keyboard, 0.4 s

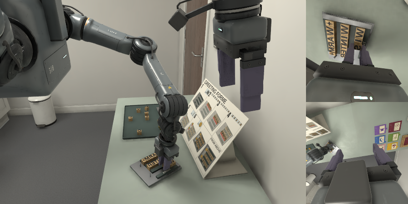R 143 165 365, 15 99 0, 5 -1 -100, 94. L 31 650 721, -8 99 11, 58 14 -80, 21. Base. Camera 697, -1 45 89, 100 2 0

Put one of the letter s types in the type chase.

L> d1 f6 k3 l2 x9
